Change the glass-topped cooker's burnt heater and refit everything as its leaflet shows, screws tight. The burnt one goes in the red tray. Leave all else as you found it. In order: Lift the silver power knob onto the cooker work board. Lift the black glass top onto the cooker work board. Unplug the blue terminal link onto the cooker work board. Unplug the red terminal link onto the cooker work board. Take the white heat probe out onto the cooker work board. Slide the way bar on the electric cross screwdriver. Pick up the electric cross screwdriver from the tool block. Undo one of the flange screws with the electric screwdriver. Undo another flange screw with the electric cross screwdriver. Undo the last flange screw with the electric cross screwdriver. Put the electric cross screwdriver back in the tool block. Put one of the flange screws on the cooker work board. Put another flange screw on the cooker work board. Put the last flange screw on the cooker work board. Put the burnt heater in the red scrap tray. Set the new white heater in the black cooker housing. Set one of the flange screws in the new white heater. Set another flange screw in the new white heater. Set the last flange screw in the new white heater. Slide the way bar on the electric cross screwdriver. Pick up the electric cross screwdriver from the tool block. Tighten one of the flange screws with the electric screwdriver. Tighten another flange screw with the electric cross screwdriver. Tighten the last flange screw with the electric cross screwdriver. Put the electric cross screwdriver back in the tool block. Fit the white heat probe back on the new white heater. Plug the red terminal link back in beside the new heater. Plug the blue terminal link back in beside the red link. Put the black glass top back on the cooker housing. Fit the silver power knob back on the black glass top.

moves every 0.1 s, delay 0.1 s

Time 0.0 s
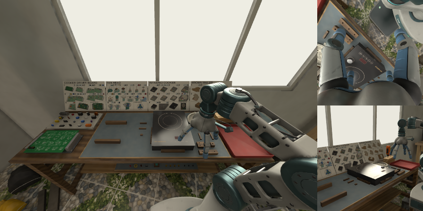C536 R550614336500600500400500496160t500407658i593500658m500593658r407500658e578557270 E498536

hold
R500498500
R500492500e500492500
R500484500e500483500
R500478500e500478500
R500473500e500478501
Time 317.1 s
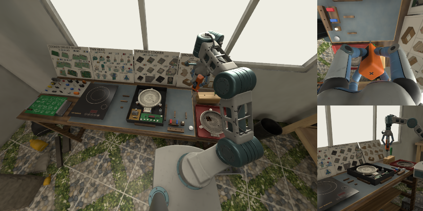C555 R567624382504600501584496553035t500475656i528500656m500529657r474500657e566566319 E503555

R543499506500534499500e516497508
R545499518501526500500
R542500528501517500500
R535502533500508499500
R527505530500502499500
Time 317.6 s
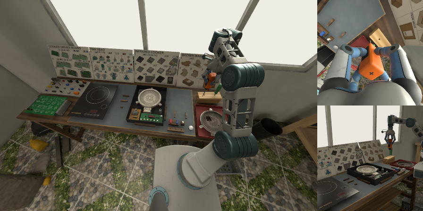C555 R589623389504600499600496502035t500475656i528500656m500529657r474500657e574565327 E503555

R516511520
R508515510
R503510503
hold
hold
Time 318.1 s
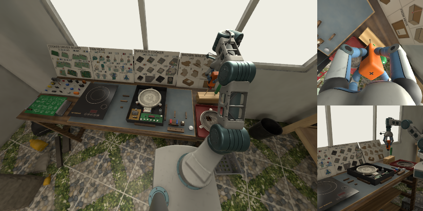C555 R598629397505600498600495500035t500475656i528500656m500529657r474500657e576570336 E503555

hold
hold
R500504499500500501500
R500509498
R501512498500500501500
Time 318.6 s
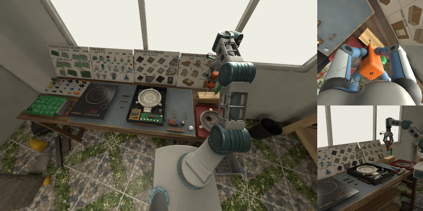C555 R598630397504600499600496500035t500475656i528500656m500529657r474500657e577571336 E503555

R500513499
R499519499
R500523499
R500522499
R500518500
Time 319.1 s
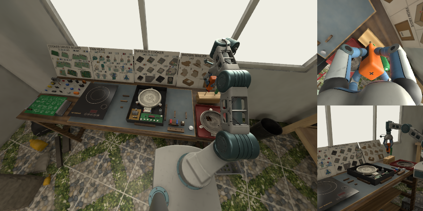C555 R598639397503600498600497500035t500475656i528500656m500529657r474500657e579581336 E503555

R500514500
R500510500
R499505499
R500501499
hold
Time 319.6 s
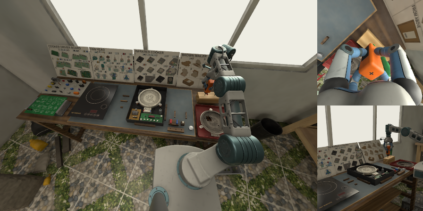C555 R598647397503600498600497500035t500475656i528500656m500529657r474500657e579588336 E503555

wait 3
R500500500t500515493i476500489m500476488r524500488
Rt500500499i501500500m500499500r501500500
Rt500498500i502500500m500502500r498500500
Rt500496500i504500500m500504500r496500500
Rt500489501i510500500m500510500r488500500
Rt500483501i515500500m500514500r482500499
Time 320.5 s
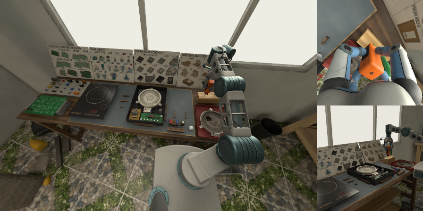C555 R598647397503600499600497500042t500471656i532500657m500533657r471500658e579588336 E503555

Rt500488501i510500501m500509500r487500500
Rr494500500
hold
hold
R500493500
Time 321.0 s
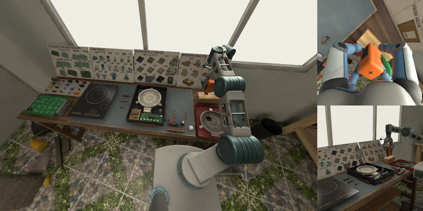C555 R598647397503600499600497500067t500457657i543500658m500543657r456500658e579588336 E503555

R500481500
R500467500
R500454500
R495457495500492500500t500511500i487500500m500488500r512500500
R487472485500478500500
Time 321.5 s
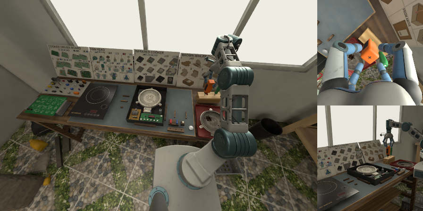C555 R598631397503600499600497502066t500458657i543500658m500543657r457500658e578576336 E503555

R483487477500467500500t500512500i487500500m500488500r513500500
R482496475499462501500t500503499i494500498m500495498r505500498
R481500476499461501500t500513495i480500492m500481492r520500492
R480501476499462501500t500503499i494500498m500495498r505500498
R480500475499462501500t500512495i481500491m500481492r519500492
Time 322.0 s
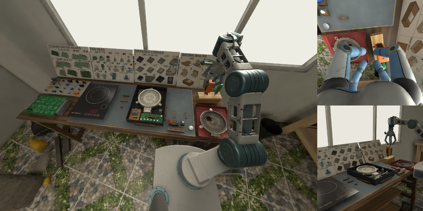C555 R588626385503600500580497560029t500475655i522500654m500523654r477500654e578568321 E503555

R480500475499462501500t500498503i506500504m500505504r495500504
R481500475499462502500t500503500i494500499m500495499r505500499
R481500475499462502500t500495504i511500506m500510506r490500506
R480502475499461501500t500497502r493500503
R479506475499461501500m500507503
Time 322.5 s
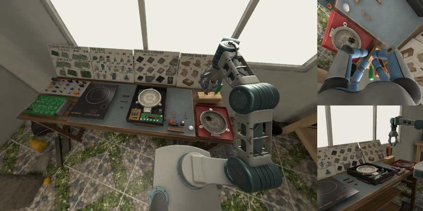C555 R578627372501600501521499598026t500476656i520500655m500521655r479500656e576569304 E503555

R483506480500470501500i504500501
R492503490500486501500e498506486
Re504503494
Re508500497
Re509498498
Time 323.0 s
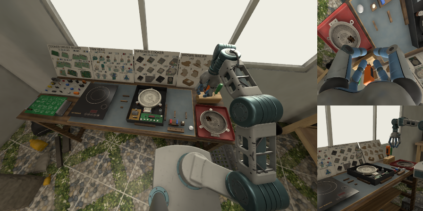C555 R572629365501600501486499599033t500474658i526500657m500526657r474500657e574572294 E503555

Re509492499
Re508485500
Re507481500
Re507477500
Re506478501
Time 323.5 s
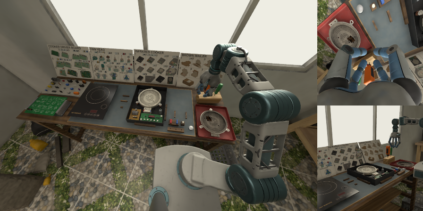C555 R572629366500600501487499599033t500474658i526500657m500526657r474500657e578565293 E503555

Re504482502
Re503482501
Re502484502
hold
R496503496500494500500t500502499i498500499m500498499r502500499
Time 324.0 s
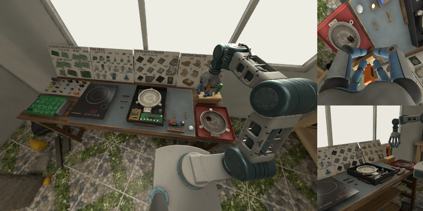C555 R572629365500600501487499599033t500474658i526500657m500526657r474500657e580555293 E503555

R486510484500479500500t500505498i493500497m500493497r507500497
R477518475500467500500t500501500i498500500m500498500r501500500e496487485
R473524470500462500500t500504499i494500498m500494498r506500498
R472528470500461500500t500507497i490500496m500490496r510500496
R472530469499461500500t500498501i502500502m500502502r498500502
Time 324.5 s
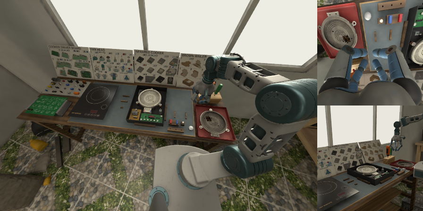C555 R563638355500600501442499581024t500478656i521500656m500521656r479500656e578551288 E503555

R471532469499461500500i506500503
R471534469500461500500
R473536471500465501500m500504501
R479540476500472501500i501500500
R485541484500480500500r499500500
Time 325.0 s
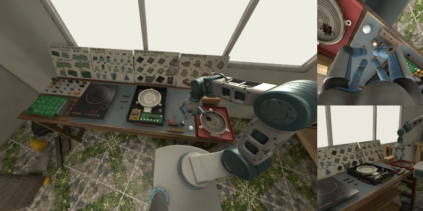C555 R548656339499600500404499526030t500475658i524500658m500524658r476500658e574551285 E503555

R492535492500490500500
R498524497500497500500
R500511499
hold
hold
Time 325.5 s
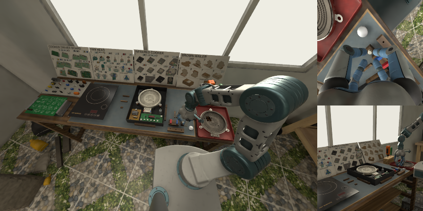C555 R545670336500600500401500513030t500475658i524500657m500525657r475500658e570553291 E503555

hold
hold
hold
R500500501
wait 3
R500508500
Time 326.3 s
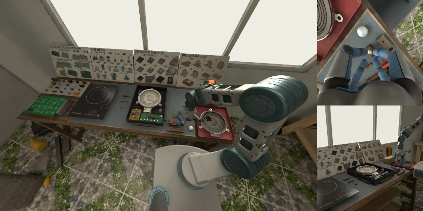C555 R545670336500600500401500513030t500475658i524500657m500525657r475500658e570553291 E503555

R500517501
R500521501
R500518500
R500511499
hold
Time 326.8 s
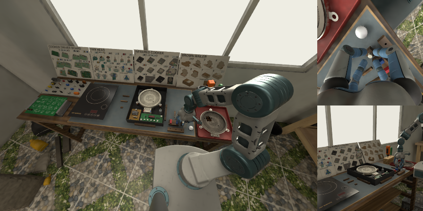C555 R545678336500600500401500513030t500475658i524500657m500525657r475500658e567556297 E503555

hold
Rt500505500i495500500m500495500r506500500
hold
Rt500505500i495500500m500495500r506500500
Rt500505500i495500500m500495500r506500500
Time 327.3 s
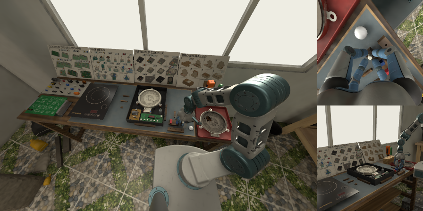C555 R545678336500600500401500513022t500480658i521500658m500521657r480500658e567556297 E503555

Rt500505500i495500500m500495500r506500500
Rt500505500i495500500m500495500r506500500
Rt500506500i495500500m500495500r506500500
Rt500501500i499500500m500495500r501500500
Rt500506496i490500495m500491495r510500494
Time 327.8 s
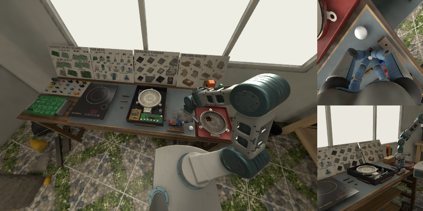C555 R545678336500600500401500513011t500485659i516500658m500515658r486500659e567556297 E503555

Rt500518489i473500483m500474483r527500482
Rt500527481i460500469m500462469r540500468
Rt500529479i458500464m500459465r542500464
Rt500528480i458500465m500460466
Rr541500465
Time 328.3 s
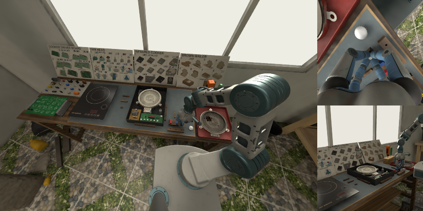C555 R545678336500600500401500513006t500487656i514500657m500513657r488500657e567556297 E503555

Rt500527481
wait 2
R500490500
R500479500
R500470500
R499466502
R490462509
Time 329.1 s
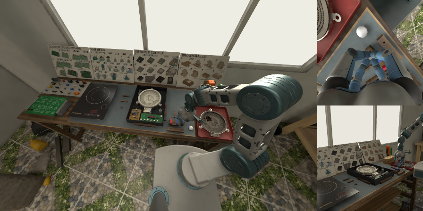C555 R545670336500600500401499513006t500487656i514500657m500513657r488500657e569553292 E503555

R479464518
R467477528
R460492534
R456499537
R456501537
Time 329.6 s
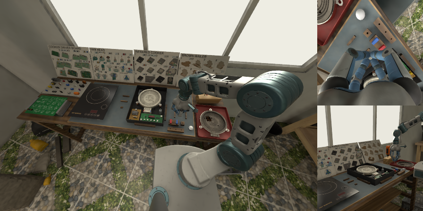C555 R533656347500600500401500513006t500487656i514500657m500513657r488500657e566553296 E503555

R456501537e471516535
R457501537e471518533
R457501537e470518534
R457501537e468519534
R456501537
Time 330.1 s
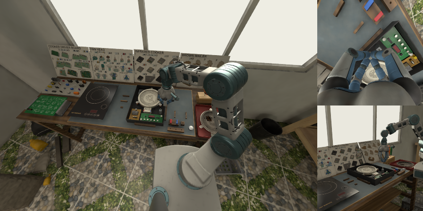C555 R510656367500600499401500513006t500487656i514500657m500513657r488500657e550561316 E503555

R458502535501500501500
R464509530
R473517523
R485522513
R494522505
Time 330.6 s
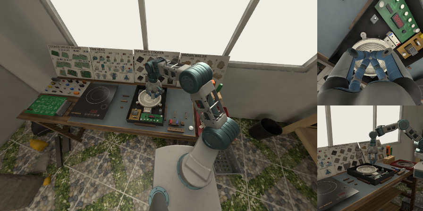C555 R490660383500600499401500513006t500487656i514500657m500513657r488500657e534571332 E503555

R499514501
hold
hold
hold
R501505499
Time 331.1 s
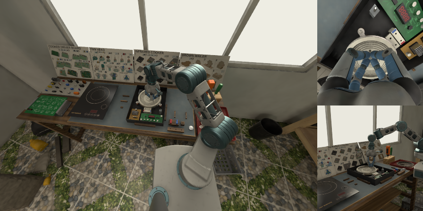C555 R488666385499600500401499513006t500487656i514500657m500513657r488500657e532574334 E503555

R501509499
R500511499t500526482i458500464m500460465
R500511500
R500510500
R501510500
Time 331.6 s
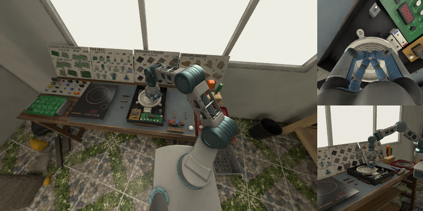C555 R488671385499600500401499513006t500487656i514500657m500513657r488500657e531576335 E503555

hold
hold
hold
Rt500514492i476500485m500477485r523500485
Rt500500499i501500500m500501500r500500501
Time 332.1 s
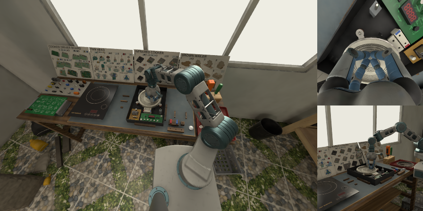C555 R488672385499600500401499513007t500487656i514500657m500513657r488500657e531576335 E503555

Rt500498500i502500500m500502500r498500500
Rt500496500i504500500m500504500r496500500
R500503499t500494500i505500499m500505499r493500499
Rt500493501i506500500m500506500r492500500
Rt500496501i503500500r495500500
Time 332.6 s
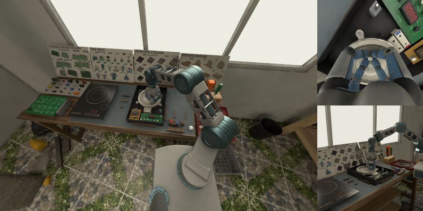C555 R488673384499600500401499513020t500480657i520500657m500519657r481500657e531577335 E503555

Rm500502501
R500497501
R500494500
R500490500
R500487500
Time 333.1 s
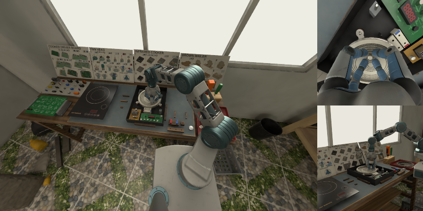C555 R488671384499600500401499513024t500479657i521500657m500521658r479500657e531576334 E503555

R500489500
R499494500
hold
R500500500
hold
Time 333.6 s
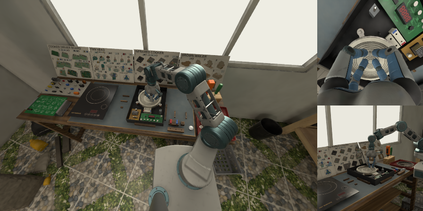C555 R488668385499600500401499513024t500479657i521500657m500521658r479500657e532574334 E503555

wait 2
Rt500505500i496500500m500495500r505500500
hold
Rt500505500i496500500m500495500
Rt500505500i496500500m500495500r505500500
Rt500505500i496500500m500495500r505500500
Rt500504500i496500500m500495500r505500500
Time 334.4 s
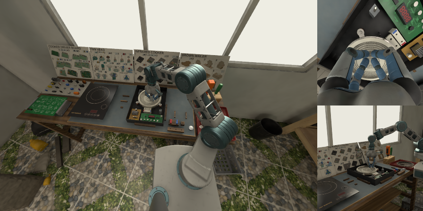C555 R488668385499600500401499513012t500485658i517500657m500516658r484500657e532574334 E503555

Rt500501500i498500500m500499500r501500500
Rt500504498i494500498m500493497r506500497
R500502500t500501500i497500500m500499500r502500500
R500507500t500504498i495500497m500494497r506500497
R500510500t500503499i497500498m500495498r505500498
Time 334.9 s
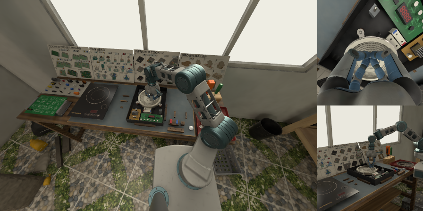C555 R488668385499600500401499513004t500488657i513500657m500512658r488500658e532574334 E503555

R500509500t500501500i499500500m500499500r501500500
R500510500t500500501
R500513500t500501499i498500499m500496498r503500498
R500515499t500504498i493500496m500492496r508500496
R500514500
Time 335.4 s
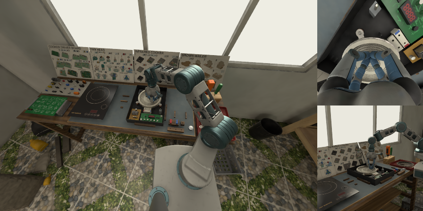C555 R488672385499600500401499513003t500489657i512500657m500511657r488500657e531576335 E503555

R500512499t500504498i494500497
R500512500
hold
hold
R500503500e501503499
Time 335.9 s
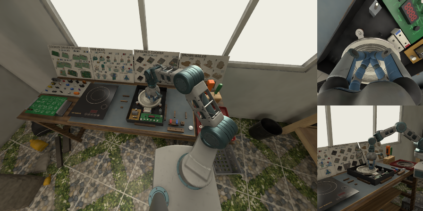C555 R488673385499600501401499513002t500489656i512500657m500511657r488500657e530576336 E503555

R500493500e503499497
R500480500e504494496
R500469500i494500497
R501471500t500505498i493500496m500492496r508500496
R500479501i491500496m500490495r510500495
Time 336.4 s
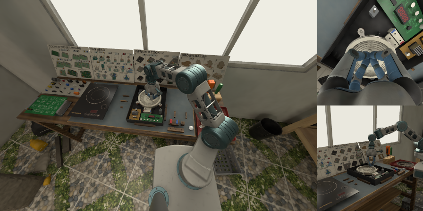C555 R488664385499600500401499513002t500489656i512500657m500510657r489500657e532574333 E503555

R500489501t500506497i490500495m500489494r511500494
Rt500507496i489500494m500488493r512500493
Rt500499501i500500501m500501501r500500501
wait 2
Rt500496501i504500502m500504501r495500502
Rt500477506i525500507m500523506r472500507
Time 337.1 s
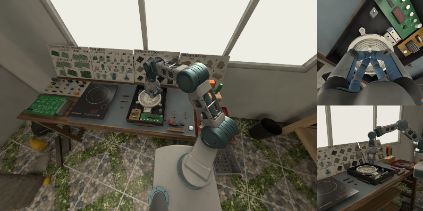C555 R488660385499600500401499513005t500488658i513500658m500512658r487500658e533572333 E503555

Rt500452508i564500505m500552507r433500504
Rt500437502i598500484m500570500r403500484
Rt500444494i584500476m500561493
Rt500464491
Rr482500488
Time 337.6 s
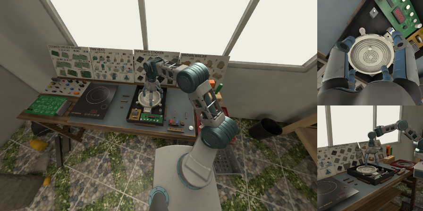C555 R488660385499600500401499513134t500423663i600500655m500577663r400500655e533572333 E503555

Ri510500492r491500492
Ri506500495r492500493
R502500497t500512500m500488500r493500494
R506500492
R509499488499500500500t500512500m500489500
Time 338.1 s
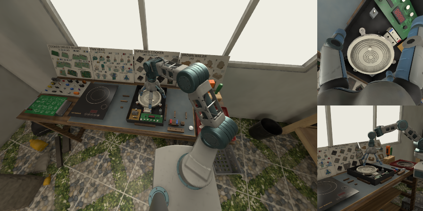C555 R488660384499600500401499513160t500410658i624500638m500591658r378500640e533572332 E503555

R511499486t500511500m500490500
R510500486t500512500m500489500
R511500486t500511500m500489500
R511499487499500500500t500511500m500489500
R510499487t500511500m500489500
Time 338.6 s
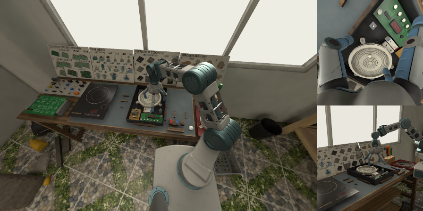C555 R494660377499600499401499513123t500430658i624500638m500572658r376500638e538568327 E503555

R510500487t500511500m500489500
R510500486499500500500t500512500m500489500
R511500486t500512500m500489500
R511499487t500512500m500489500
R510500487499500500500t500512500m500488500
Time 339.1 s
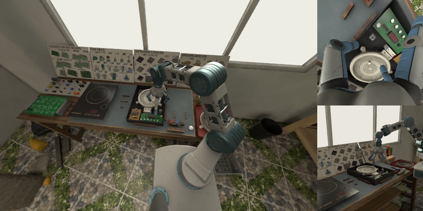C555 R499659370499600498401499513089t500448658i624500638m500556658r376500638e543564322 E503555

R510500487t500513500m500488500
R510500486t500513500m500487500
R510499486499500500500t500513500m500487500
R510499486t500513500m500486500
R511500487t500508499m500486499
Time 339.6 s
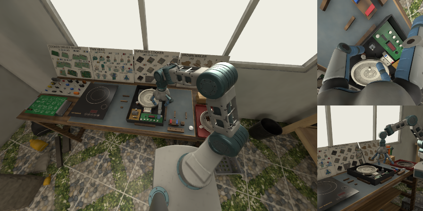C555 R504659363499600497401499513051t500468658i624500638m500539658r376500638e548561316 E503555

R511500487499500500500t500506499m500487499
R510499487t500505498i499500501m500493497
R510500486t500515494i497500503m500482491r503500503
R510500486499500500500t500502499i499500500m500495498r501500500
R511500487t500507496i498500502m500485493r502500502
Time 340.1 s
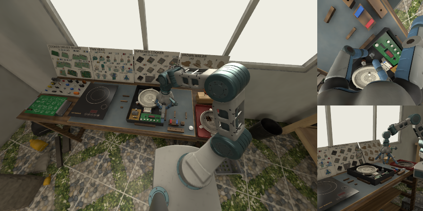C555 R510659356499600497401499513020t500482655i623500639m500521655r376500638e552558311 E503555

R510499487t500495503i501500499m500506504r499500499
R510500486499500500500t500505499i499500501m500495498r501500501
R510500486t500493504i502500498m500510506r498500498
R511500487t500501499i499500500m500497499r501500500
R511500487499500500500t500494503i502500498m500507504r499500499
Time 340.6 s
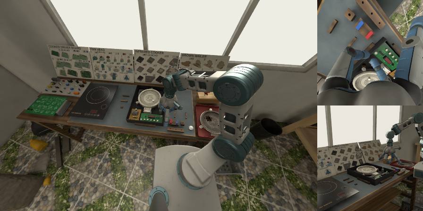C555 R515659349498600496401499513010t500485655i622500640m500514653r377500639e557556305 E503555

R510502487r499500499e507500490
R509505487t500496502
R509507488499500500500
R508510491
R506513493
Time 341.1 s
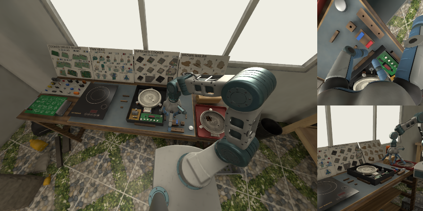C555 R521661342498600495401499513023t500479658i624500638m500521657r376500638e560555300 E503555

R504515494
R502516496
R501516498
R501512500
hold
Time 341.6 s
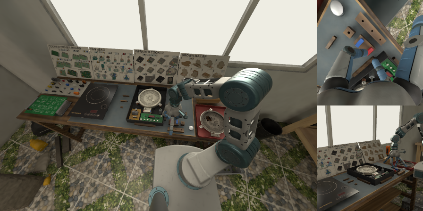C555 R523669339498600494401499513023t500479658i625500638m500521657r376500638e559556302 E503555

R500501500
hold
hold
R500508500
R500515500
R500518500
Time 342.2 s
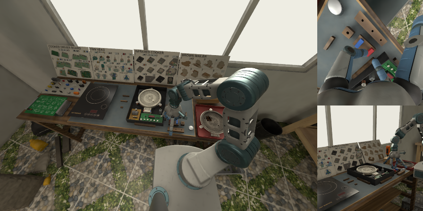C555 R523671339498600494401499513023t500479658i625500638m500521657r376500638e558557303 E503555

R500516500
R500509499
R500503500
hold
Rt500505500m500496500
